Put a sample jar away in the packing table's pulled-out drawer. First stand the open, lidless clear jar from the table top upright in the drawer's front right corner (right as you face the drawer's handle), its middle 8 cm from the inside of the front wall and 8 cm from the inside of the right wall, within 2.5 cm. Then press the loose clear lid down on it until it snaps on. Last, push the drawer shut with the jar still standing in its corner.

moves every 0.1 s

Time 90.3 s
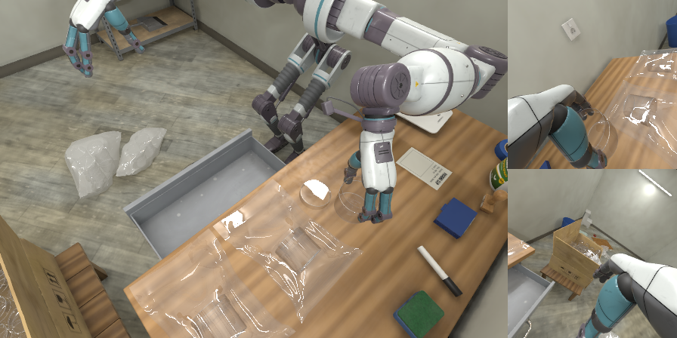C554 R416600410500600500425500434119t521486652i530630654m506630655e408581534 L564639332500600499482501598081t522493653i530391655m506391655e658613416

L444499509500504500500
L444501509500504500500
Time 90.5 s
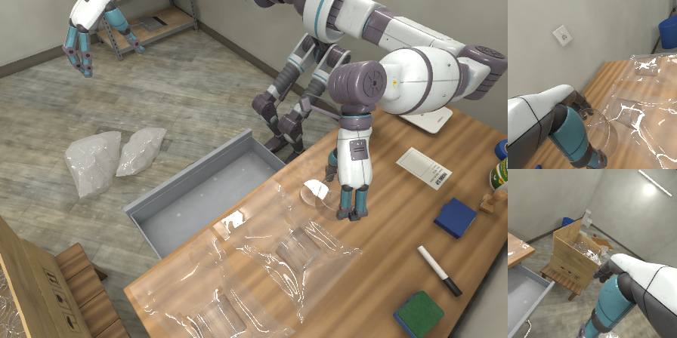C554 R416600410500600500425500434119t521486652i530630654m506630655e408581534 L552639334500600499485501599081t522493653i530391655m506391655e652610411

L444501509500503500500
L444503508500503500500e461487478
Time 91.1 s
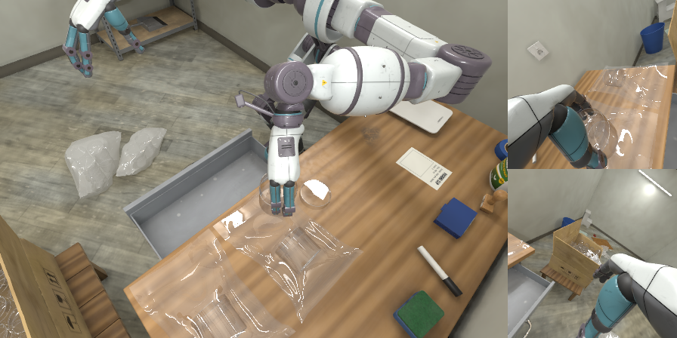C554 R416600410500600500425500434119t521486652i530630654m506630655e408581534 L517642338500600500492500600081t522493653i530391655m506391655e627602398

L445512509500503500500
L446515508500504501500e457497488
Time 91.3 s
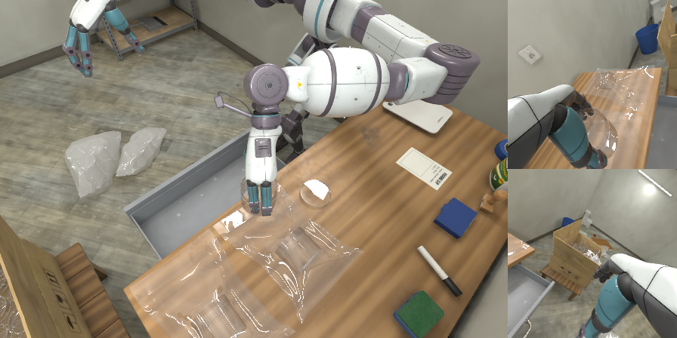C554 R416600410500600500425500434119t521486652i530630654m506630655e408581534 L505645340501600500494500600081t522493653i530391655m506391655e618600394

L446516508500504501500e458499490
L447517508499503501500e456500491
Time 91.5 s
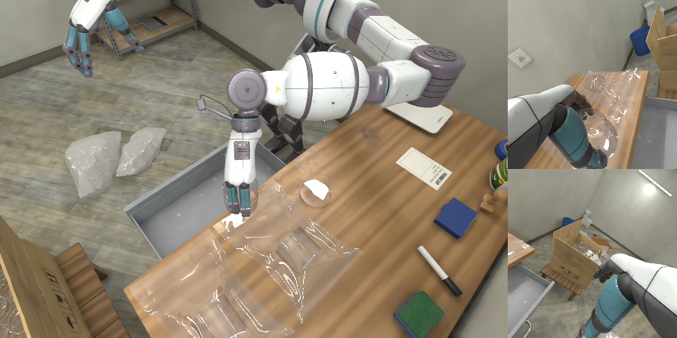C554 R416600410500600500425500434119t521486652i530630654m506630655e408581534 L494648341500600500497500600081t522493653i530391655m506391655e609600392

L446516508499503501500e454500492
L446517509500504500500e454501495
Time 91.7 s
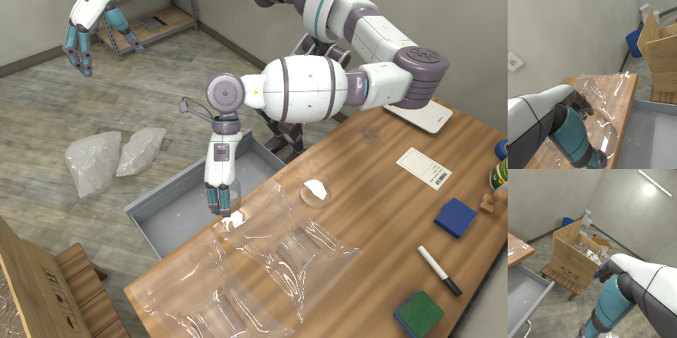C554 R416600410500600500425500434119t521486652i530630654m506630655e408581534 L483652342500600500499500600081t522493653i530391655m506391655e599600390

L447517509500504500500e454501497
L447517508499504501500e452504498
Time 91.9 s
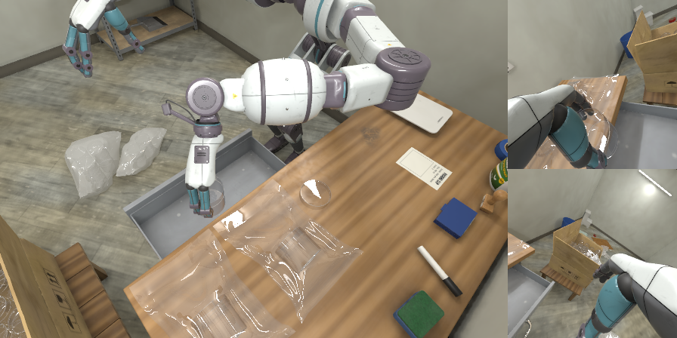C554 R416599410500600500425500434119t521486652i530630654m506630655e408581534 L471655344501600500502500600081t522493653i530391655m506391655e589600389

L447517508499503501500
L447519508499503501500
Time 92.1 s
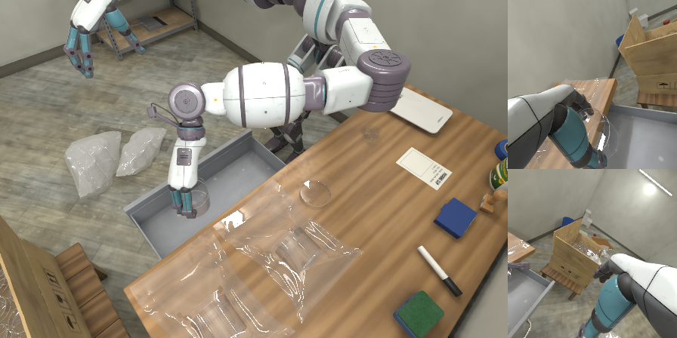C554 R416600410500600500425500434119t521486652i530630654m506630655e408582534 L460659345501600500504500600081t522493653i530391655m506391655e578601388

L446518507499502501500
L452526508
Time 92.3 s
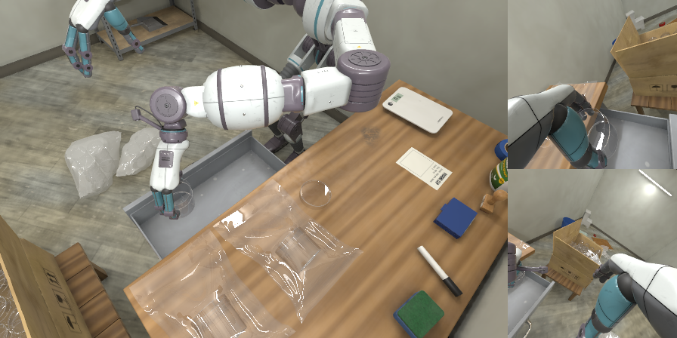C554 R416600409500600500425500434119t521486652i530630654m506630655e408581534 L451662346500600500506500600081t522493653i530391655m506391655e568601389

L457533507e456517507
L465542505e465521507
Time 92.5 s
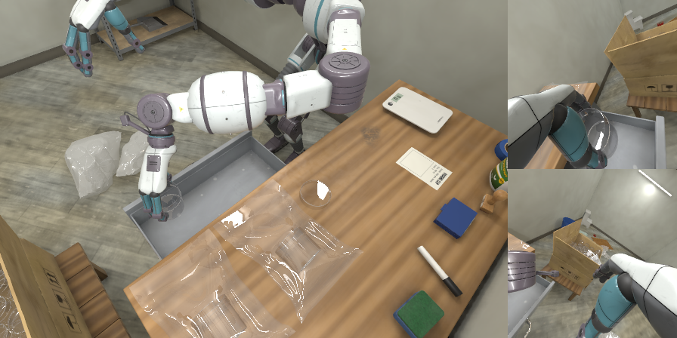C554 R416599410500600500425500434119t521486652i530630654m506630655e408581534 L440670347501600500506500600081t522493653i530391655m506391655e558604390

L474550504e473524506
L486555502e483526504
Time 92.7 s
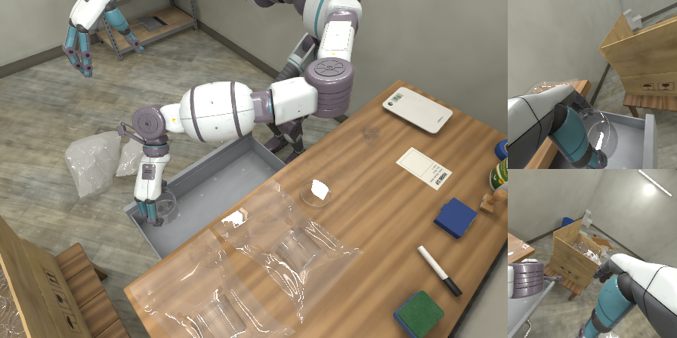C554 R416600410500600500425500434119t521486652i530630654m506630655e408581534 L435681348501600500506500600081t522493653i530391655m506391655e551609392

L494556501e490526503
L499549499e495523502
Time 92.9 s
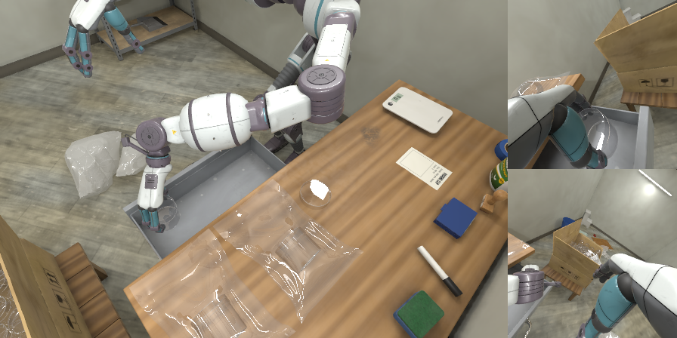C554 R416600410500600500425500434119t521486652i530630654m506630655e408581534 L434692348501600500506500600081t522493653i530391655m506391655e548614392

L501541500e497520501
L502530499
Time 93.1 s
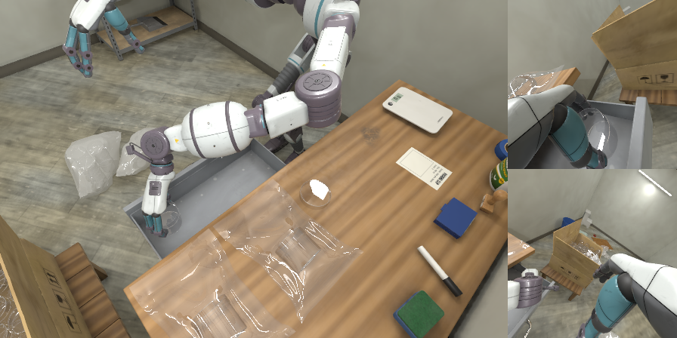C554 R416600410500600500425500434119t521486652i530630654m506630655e408581534 L434700348500600500506500600081t522493653i530391655m506391655e547618393

L501520500
L500509500
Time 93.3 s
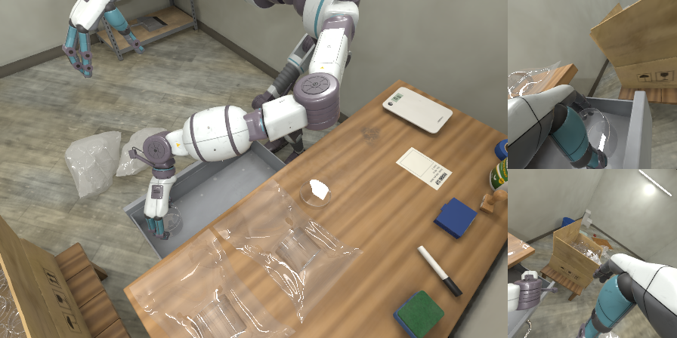C554 R416600409500600500425500434119t521486652i530630654m506630655e408581534 L434704348500600500506500600081t522493653i530391655m506391655e547620393

hold
hold
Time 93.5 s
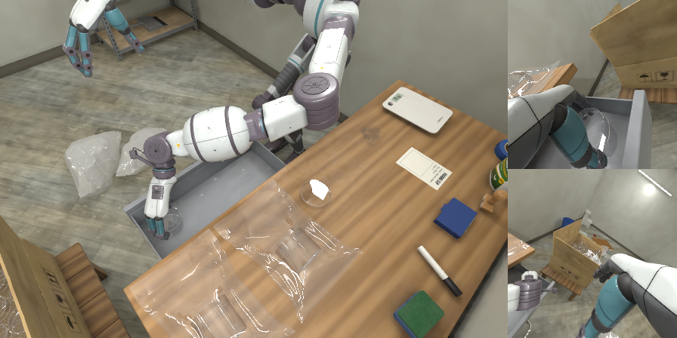C554 R416599410500600500425500434119t521486652i530630654m506630655e408581534 L434704348500600499506501600081t522493653i530391655m506391655e547621393

hold
L501504499
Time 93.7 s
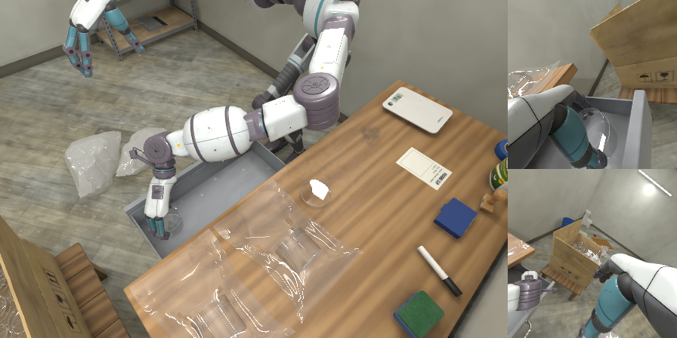C554 R416600410500600500425500434119t521486652i530630654m506630655e408581534 L434704348500600499506501600081t522493653i530391655m506391655e547621393

L502507499
L503510498
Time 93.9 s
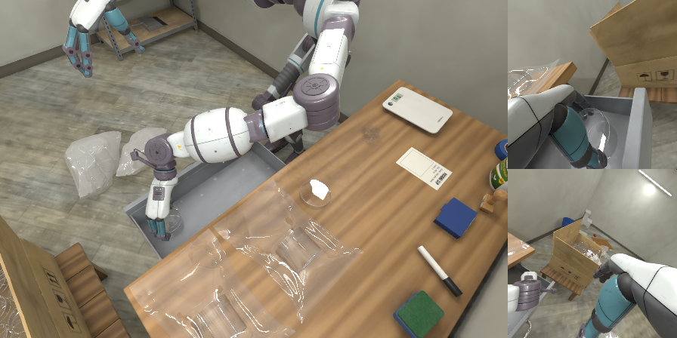C554 R416600410500600500425500434119t521486652i530630654m506630655e408581534 L435706348500600499506501600081t522493653i530391655m506391655e547621393

L503511498
L502511499
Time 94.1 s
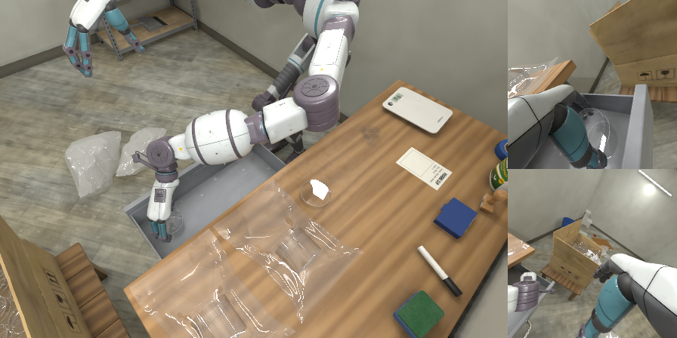C554 R416600410500600500425500434119t521486652i530630654m506630655e408581534 L435708347500600500506500600081t522493653i530391655m506391655e547622393

L501508500
hold
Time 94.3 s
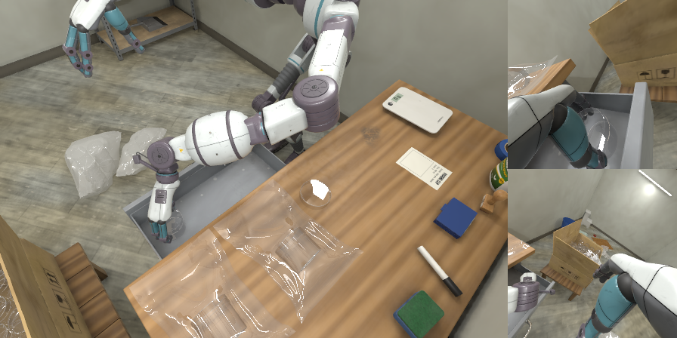C554 R416600410500600500425500434119t521486652i530630654m506630655e408581534 L435709347500600499506501600081t522493653i530391655m506391655e547623393

L500503500
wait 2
Lt500487500i499508500m501505499
Lt500496500i500503500m500502500
Lt500501500i500499500m500499500
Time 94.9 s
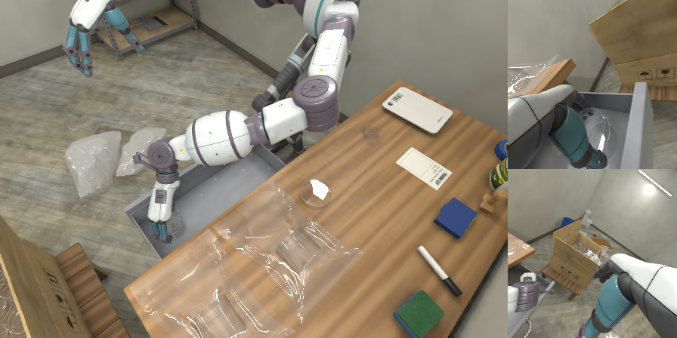C554 R416600410500600500425500434119t521486652i530630654m506630655e408581534 L435709347500600500506500600082t522494653i529391655m506391654e547623393

L500502500
Li500499500m500499500
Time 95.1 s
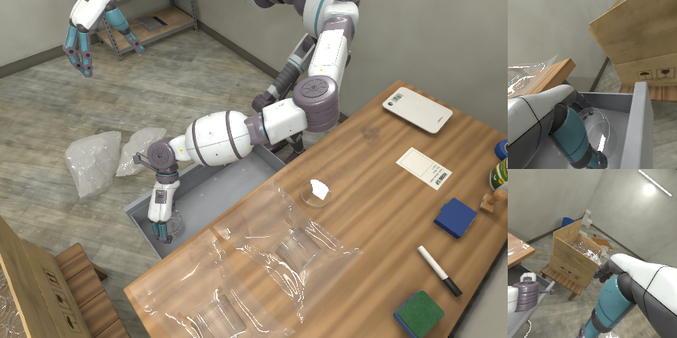C554 R416600410500600500425500434119t521486652i530630654m506630655e408581534 L435709347500600500506500600085t522495653i530390655m506390655e547623393

Lt500501500i500499500m500499500
Lt500502500i500497500m500497500
Lt500507500i500493500m500493500
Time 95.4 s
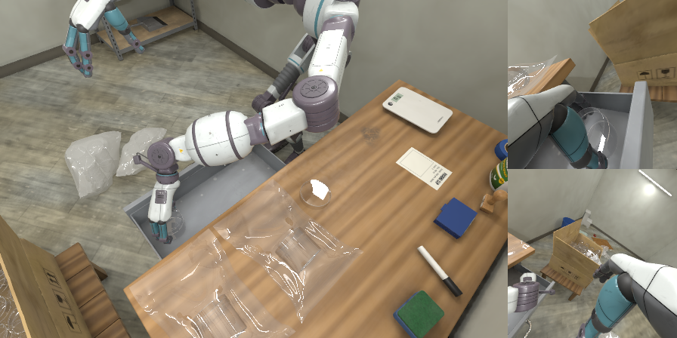C554 R416600410500600500425500434119t521486652i530630654m506630655e408581534 L435710347500600499506501600087t522496653i530389655m506389654e547623393

Lt500509500i500491500m500491500
L500499500t500506500m500493500
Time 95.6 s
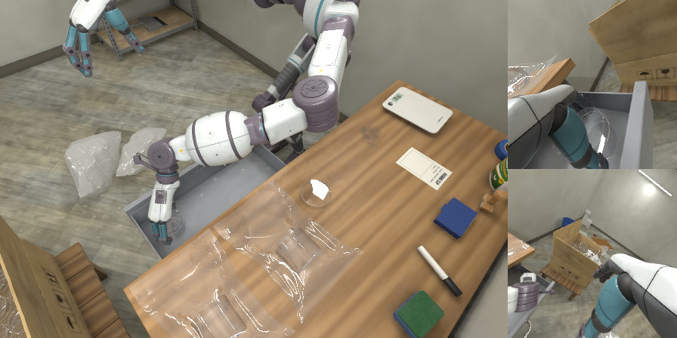C554 R416600410500600500425500434119t521486652i530630654m506630655e408581534 L435710347500600499506501600099t521502653i530383655m506383655e547623393

L500495500
L500488500
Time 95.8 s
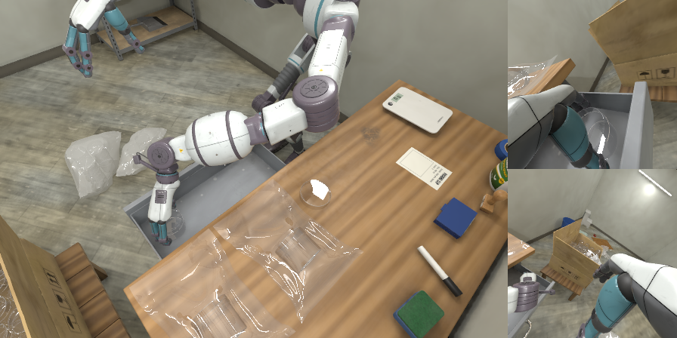C554 R416600410500600500425500434119t521486652i530630654m506630655e408581534 L435709347500600499506501600104t521504653i530380655m506380655e547623393

L500478500
L501469500t500502500i500498500m500498500e506488498
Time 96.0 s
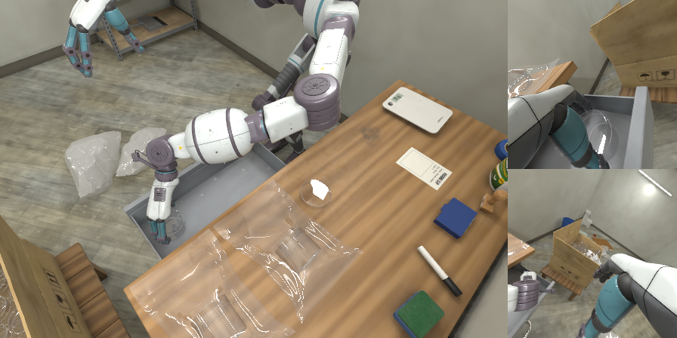C554 R416600410500600500425500434119t521486652i530630654m506630655e408581534 L435705347500600499506501600104t521504653i530380655m506380655e548621393

L501458500t500505500i500495500m500494500e507484497
L501451500t500508499m500491500e507479497
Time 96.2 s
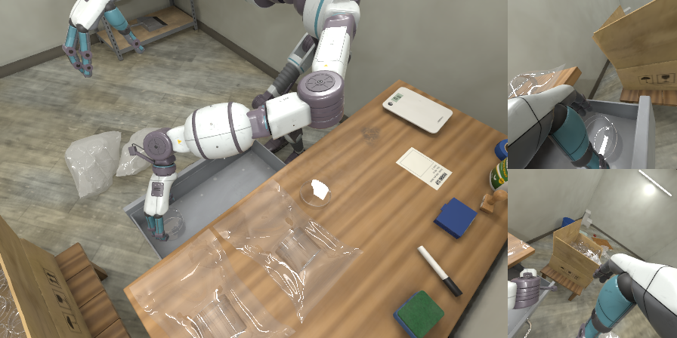C554 R416599410500600500425500434119t521486652i530630654m506630655e408581534 L436697347500600499506501600109t521507653i530377655m506378655e549617392

L505449501t500507499i500494499m500492500e510475497
L511448500i500495499e516476496
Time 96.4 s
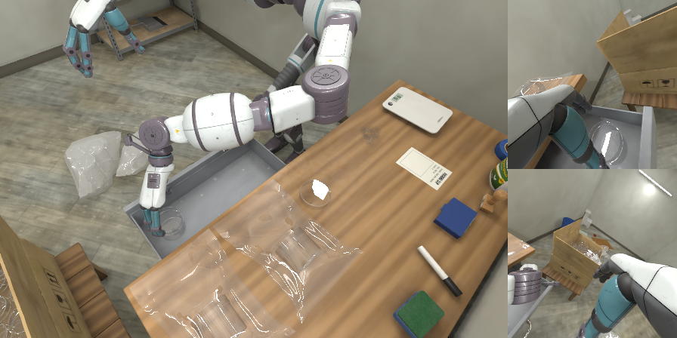C554 R416600410500600500425500434119t521486652i530630654m506630655e408581534 L436686347500600499506501600119t521512652i530374654m506371655e551612392

L521452501501498500500
L531459502501496499500
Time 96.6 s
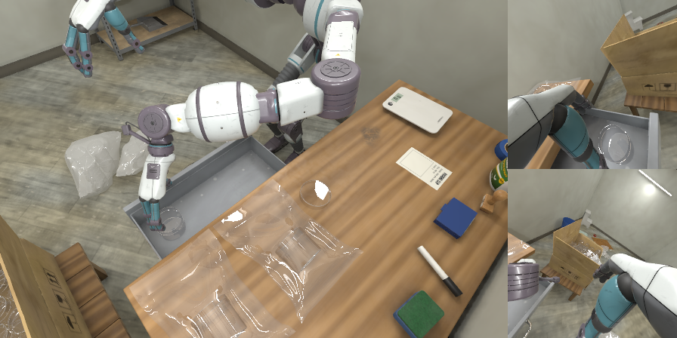C554 R416600410500600500425500434119t521486652i530630654m506630655e408581534 L440676348499600499505501600119t521514652i530370653m506370655e556608391

L540468502500496499500
L547477503501496499500
